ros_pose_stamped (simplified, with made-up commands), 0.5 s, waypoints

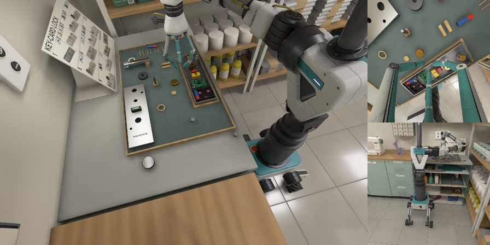R 454 -296 958, -1 2 -100, -92 -40 0, 24, tips 0 -19 200, 16 9 199, -16 9 199. Base. Camera 553 309 1466, -7 -53 -84, -97 24 -7
pose: {position: {x: 0.4540, y: -0.2964, z: 0.9584}, orientation: {x: -0.836, y: 0.549, z: 0.009, w: 0.008}}
gripper: {position: 0.0239}
thumb: {thumb_x: 0.0000, thumb_y: -0.0187, thumb_z: 0.1998}
index: {index_x: 0.0155, index_y: 0.0094, index_z: 0.1992}
middle: {middle_x: -0.0156, middle_y: 0.0094, middle_z: 0.1993}
base: {forward: 0.0000, left: 0.0000, turn_left: 0.000}

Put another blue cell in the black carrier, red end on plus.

pose: {position: {x: 0.5174, y: -0.4876, z: 0.9571}, orientation: {x: -0.964, y: 0.266, z: 0.002, w: 0.000}}
gripper: {position: 0.0242}
thumb: {thumb_x: 0.0000, thumb_y: -0.0180, thumb_z: 0.1998}
index: {index_x: 0.0153, index_y: 0.0094, index_z: 0.1992}
middle: {middle_x: -0.0153, middle_y: 0.0094, middle_z: 0.1993}
base: {forward: 0.0000, left: 0.0001, turn_left: 0.000}
